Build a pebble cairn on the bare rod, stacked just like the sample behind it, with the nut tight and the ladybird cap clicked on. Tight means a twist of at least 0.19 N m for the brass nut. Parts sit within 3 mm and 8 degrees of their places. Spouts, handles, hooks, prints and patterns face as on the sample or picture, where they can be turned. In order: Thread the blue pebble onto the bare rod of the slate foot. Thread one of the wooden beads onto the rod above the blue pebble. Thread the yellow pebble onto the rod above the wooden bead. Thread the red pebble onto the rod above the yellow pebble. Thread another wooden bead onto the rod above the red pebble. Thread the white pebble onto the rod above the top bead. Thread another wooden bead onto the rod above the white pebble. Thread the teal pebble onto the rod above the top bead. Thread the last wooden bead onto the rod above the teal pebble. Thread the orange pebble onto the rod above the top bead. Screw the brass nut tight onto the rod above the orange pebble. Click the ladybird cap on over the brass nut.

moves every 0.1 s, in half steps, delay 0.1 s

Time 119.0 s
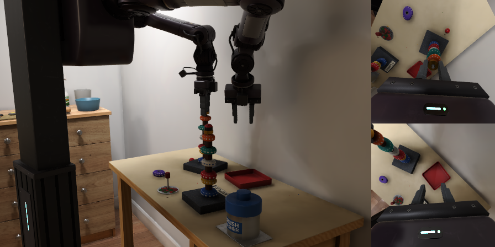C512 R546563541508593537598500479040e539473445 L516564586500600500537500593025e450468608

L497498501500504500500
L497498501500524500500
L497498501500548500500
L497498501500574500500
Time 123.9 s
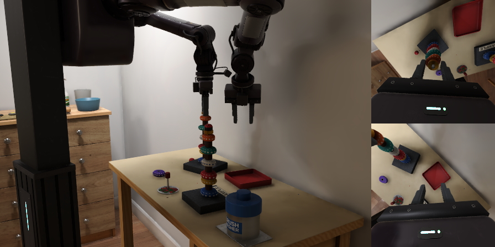C512 R546563541508593537598500479040e539474445 L516564586500600500523500403039e450468608

L497498501500398500500e507500497
L496500500500398500500e507500497
L496500500500400500500e507500497
L497498501500398500500e505502496
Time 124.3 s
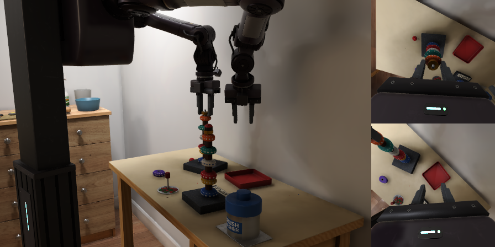C512 R546563541508593537598500479040e539473445 L516564586500600500585500447039e450468608

L497498501500398500500e505502496
L496498500500398500500e505498496
L496496500500398500500
L496498500500398500500e506504499
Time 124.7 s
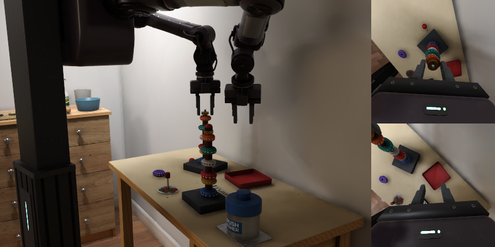C512 R546563541508593537598500479040e539473445 L516564586500600500598500522039e450469608

L496500500499398502500e509498494
L498498499500402500500e506504494
L497498501500418500500e505500496
L496498500500440500500e504494493
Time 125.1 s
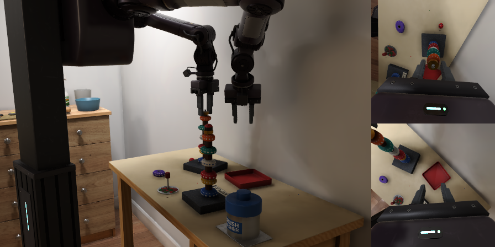C512 R546563541508593537598500479040e539473445 L516564586500600500556500583039e450468607

L496498500500466500500
hold
hold
L497498501
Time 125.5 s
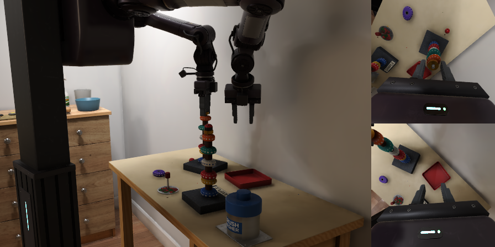C512 R546563541508593537598500479040e539473445 L516564586500600500537500593039e450468607

L497498501500500500461
hold
hold
hold
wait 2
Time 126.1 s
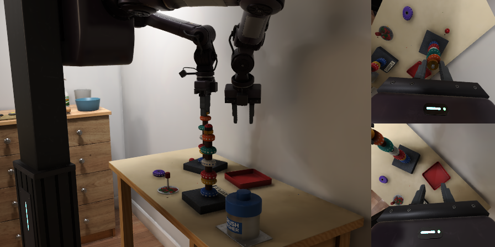C512 R546563541508593537598500479040e539473445 L516564586500600500537500593025e450468607

L497498501500504500500
L497498501500524500500
L497498501501548498500
L497498501501574498500
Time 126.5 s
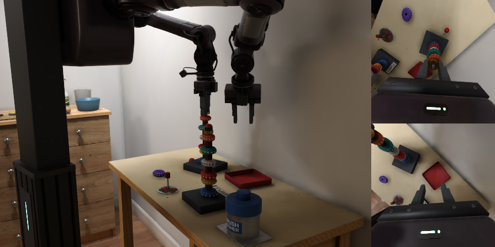C512 R546563541508593537598500479040e539473445 L516564586500600500549500587025e451467607

L497498501501594498500e506470490
Re503496507 L497498501499600497500
L497498501500602500500
L497498501501602498500
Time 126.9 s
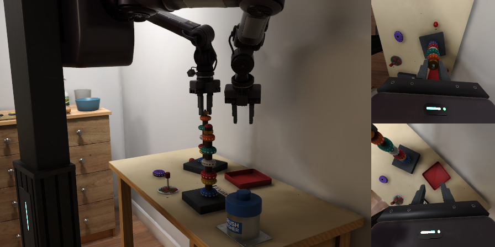C512 R546563541508593537598500479040e539473445 L516564586500600500597500525025e452460604

L497500501501602498500
L497500501500602500500
L497500501500602500500e506484487
L497500501501600498500e503496495
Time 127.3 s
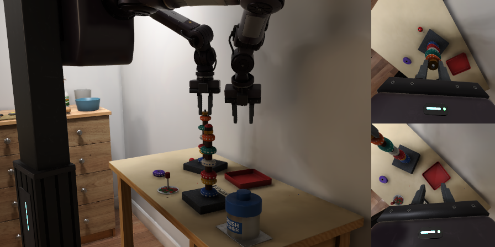C512 R546563541508593537598500479040e539473445 L516564586500600500587500450025e453455601

L497500501498600499500e500500500
L497500501498602499500e501500498
L497500501499602497500e500502500
L497500501499602497500e503508499
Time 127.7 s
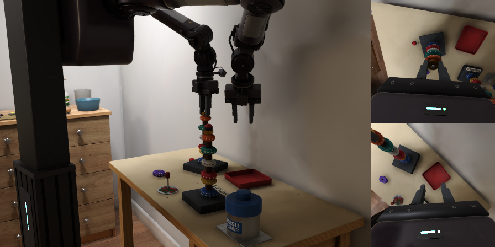C512 R546563541508593537598500479040e539473445 L516564586499600500536500407025e454454601

L497500501499602497500e503508499
L497500501499602497500e500502500
L497500501498602499500e500502500
L497500501498602499500e503508499
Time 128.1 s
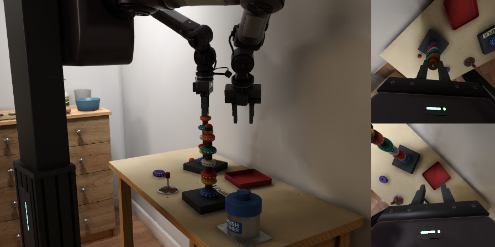C512 R546563541508593537598500479040e539473445 L516564586500600501460500408025e453454601

L497500501498602499500e504506498
L497500501498602499500e501500498
L496500500498602499500e500502500
L496500500498602499500
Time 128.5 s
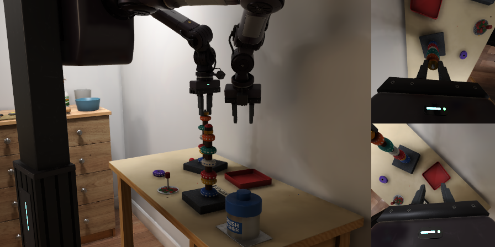C512 R546563541508593537598500479040e539473445 L516564586500600501407500463025e453454601

L496500500500598500500
L496500500500582500500
L496500500500562500500
L496500500500534500500
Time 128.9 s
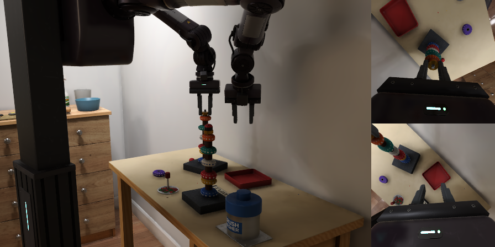C512 R546563541508593537598500479040e539473445 L516565586500600500404500529025e454449598

hold
hold
L496500500500500500514
hold
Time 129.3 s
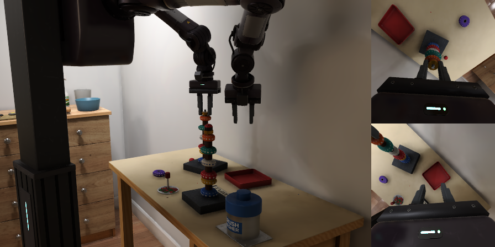C512 R546563541508593537598500479040e539473445 L516565586500600500408500538025e455449597

hold
L497500501500498500500
L497498501500494500500
L498498499500476500500
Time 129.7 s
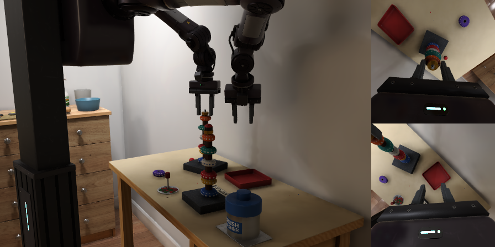C512 R546563541508593537598500479040e539473445 L516565586500600500407500536039e455449597

L498498499500452500500
L497498501500426500500
L496498500500408500500
L497498501500400500500
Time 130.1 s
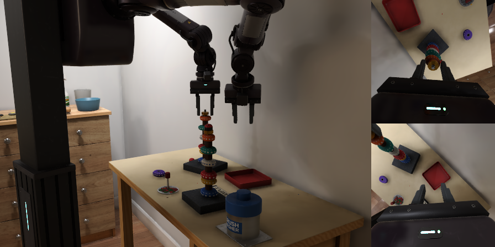C512 R546563541508593537598500479040e539473445 L516565586500600500401500485039e454453601

L497498501500398500500
L496500500500398500500
L496500500500398500500
L497498501500398500500
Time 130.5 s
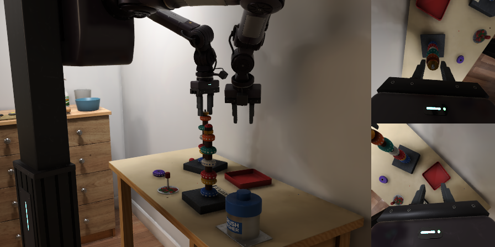C512 R546563541508593537598500479040e539473445 L516565586500600500441500419039e452461605

L498498499500400500500
L496498500500400500500
L496498500500398500500
L496498500500398500500
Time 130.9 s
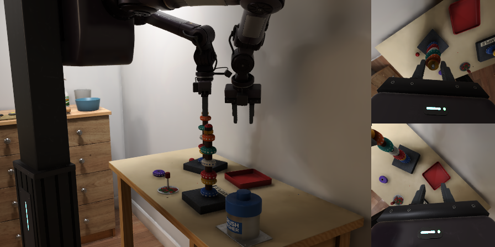C512 R546563541508593537598500479040e539473445 L516564586500600500524500403039e450467607

L496500500500398500500e501512498
L497500501500398500500e506498494
L498498499500400500500e508504495
L496498500500398500500e507502497
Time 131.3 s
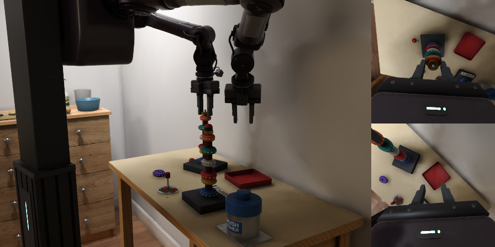C512 R546563541508593537598500479040e539473445 L516565586500600500579500439039e450469608

Re502504504 L496498500500398500500e506500494
L497498501500398500500e508500495
L496498500499398502500e508504495
L496496500500398500500e504504498
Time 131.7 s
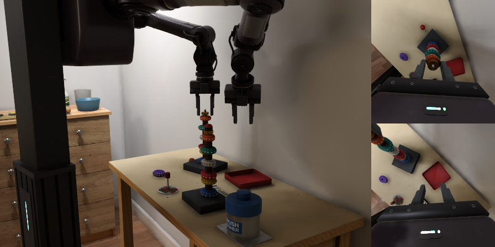C512 R546563541508593537598500479040e539473445 L516564586500600500599500513039e450469607

L496498500500398500500e505498496
L497498501500398500500e508500495
L497498501500402500500e503504495
L496500500500418500500e502508497
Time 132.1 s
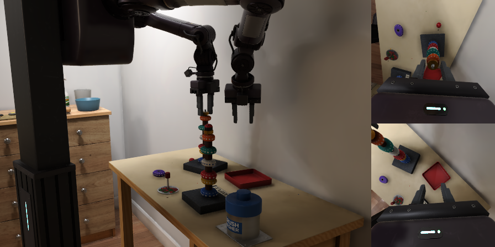C512 R546563541508593537598500479040e539473445 L516564586500600500563500578039e450469607

L497498501500438500500e508496495
L496500500500466500500
hold
hold
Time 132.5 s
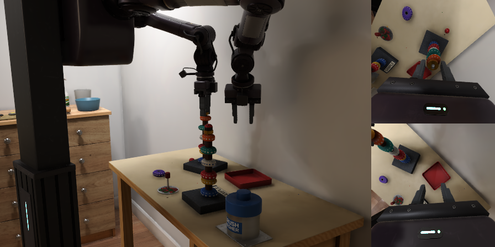C512 R546563541508593537598500479040e539473445 L516565586500600500537500593039e450468607

hold
L497498501498500499461
hold
hold
hold
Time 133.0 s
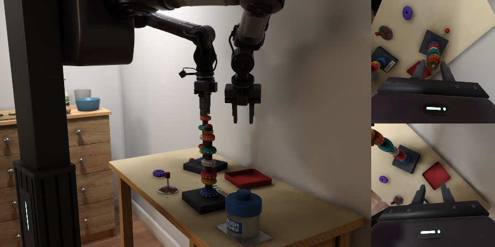C512 R546563541508593537598500479040e539473445 L516565586500600500537500593035e450468608

hold
hold
L497498501502514501500
L497498501502536501500e512486488
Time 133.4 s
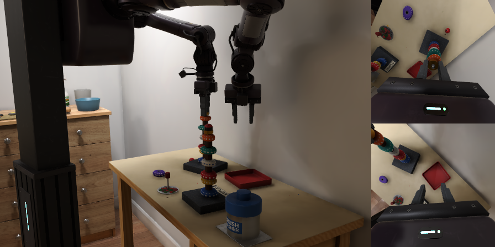C512 R546563541508593537598500479040e539473445 L516565586500600500541501591025e450468607

L497498501501562498500
L497498501501584498500
L497498501501596498500
L497498501501602498500e509470485
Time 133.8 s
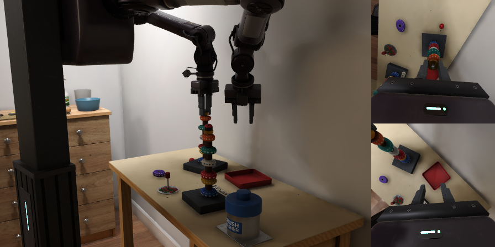C512 R546563541508593537598500479040e539473445 L516565586499600500580501561025e451463606

L497498501501602498500
L497500501501602498500
L497500501499602497500e509472482
L497500501499600497500
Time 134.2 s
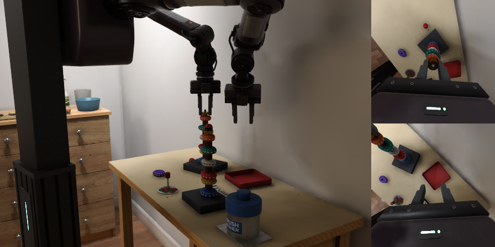C512 R546563541508593537598500479040e539473445 L516565586499600500599501487025e453456602

L497500501499602497500e504494493
L497500501499602497500e502508501
L497500501499602497500e502510501
L497500501499602497500e499504502
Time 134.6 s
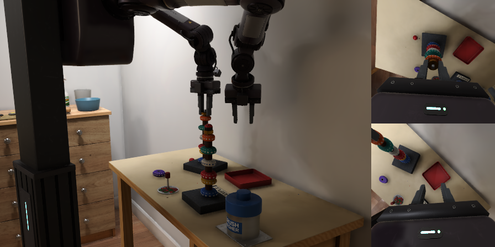C512 R546563541508593537598500479040e539473445 L516565586499600500561501421025e454455601

L497500501499600497500e499502502
L497500501498600499500e499502502
L497500501498602499500e499502502
L497500501498602499500e499504502
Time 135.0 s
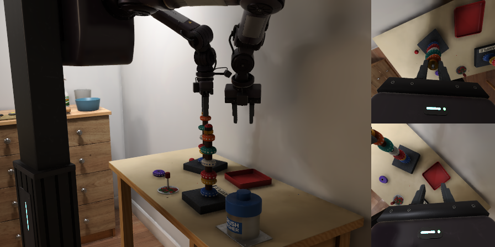C512 R546563541508593537598500479040e539473445 L516565586499600501479501402025e454454601

L496500500498602499500e499504502
L496500500498602499500e500502500
L496500500498602499500e503506499
L496500500498602499500e503506499
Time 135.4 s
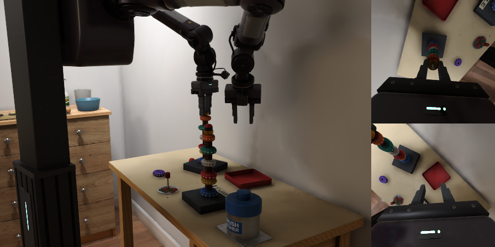C512 R546563541508593537598500479040e539473445 L516565586500600501416501445025e453454601

L496500500497602501500
L496500500497602501500e508486484
L496500500499592502500
L496500500499572502500
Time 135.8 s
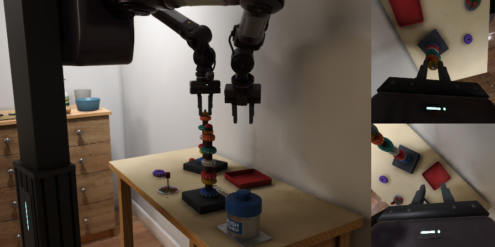C512 R546563541508593537598500479040e539473445 L516565586500600500401500517025e454451599

L496500500499546502500
L496500500499520502500
hold
hold
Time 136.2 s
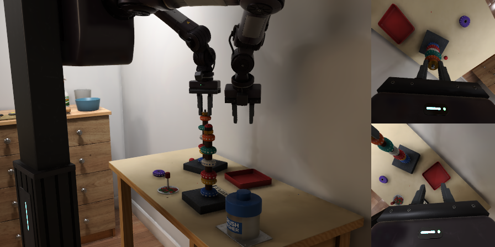C512 R546563541508593537598500479040e539473445 L516565586500600500407500537025e455449597

L496500500499500502514
hold
hold
hold
hold
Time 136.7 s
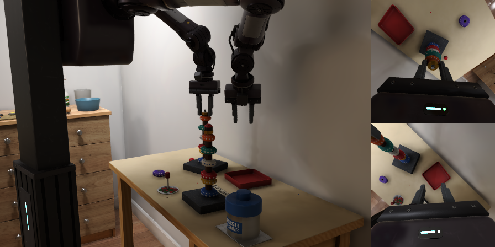C512 R546563541508593537598500479040e539473445 L516565586500600500407500538039e455449597

hold
L497498501500496500500
L497498501500476500500
L497498501501452498500
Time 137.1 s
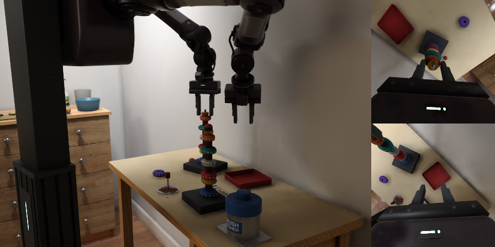C512 R546563541508593537598500479040e539473445 L516565586500600500403500526039e455450598

L497498501500426500500
L497498498500408500500
L497498501500400500500
L496500500500398500500
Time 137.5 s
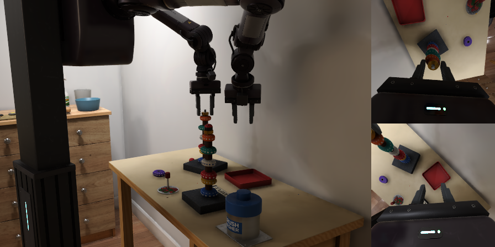C512 R546563541508593537598500479040e539473445 L516565586500600500406500466039e453455602

L496500500500398500500
L496498500500400500500
L497498501500398500500
L498498499500398500500
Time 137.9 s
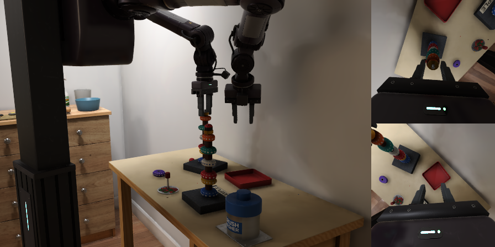C512 R546563541508593537598500479040e539473445 L516565586500600500457500410039e451462606

L497498501500398500500
L496498500500398500500
L496500500500400500500
L496500500500400500500e501512498
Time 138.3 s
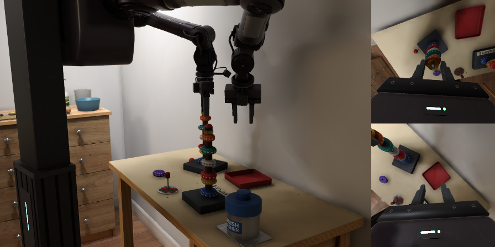C512 R546563541508593537598500479040e539473445 L516565586500600500532500405039e450469608

L496498500500398500500e507500497
L498496499500398500500e508502495
L497498501500398500500e508498495
L496500500500400500500
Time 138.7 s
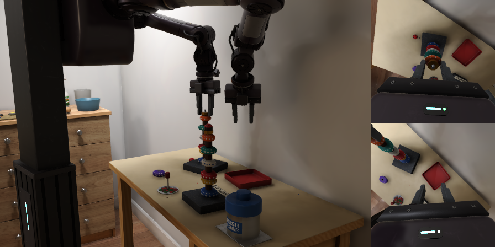C512 R546563541508593537598500479040e539473445 L516565586500600500590500456039e450469607

L496498500500400500500e507500497
L496498500500402500500e508496495
L498496499500418500500e507494493
L496498500500438500500
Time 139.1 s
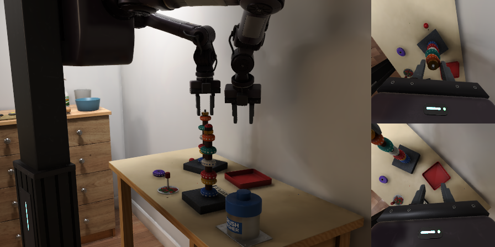C512 R546563541508593537598500479040e539473445 L516565586500600500597500524039e450468607

L497498501500466500500
hold
hold
L496500500500500500500
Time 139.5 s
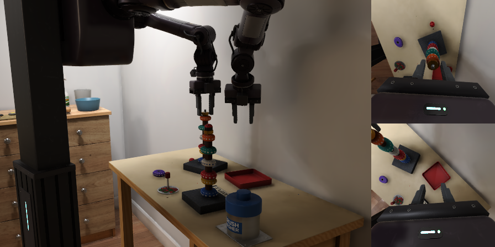C512 R546563541508593537598500479040e539473445 L516565586500600500592500539039e450469607

hold
L496498500500500500461
hold
hold
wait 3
